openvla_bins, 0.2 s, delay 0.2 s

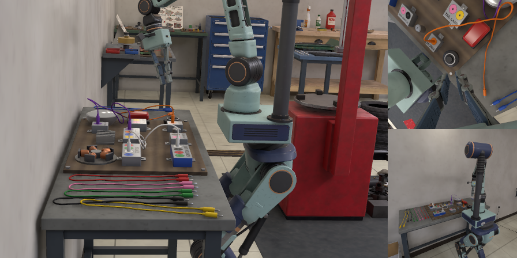R -109 -193 2175, 22 98 1, -86 19 48, 18. Base. Camera 548, 5 -97 -25

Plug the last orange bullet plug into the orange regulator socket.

127 131 137 148 128 125 33 128 128 128
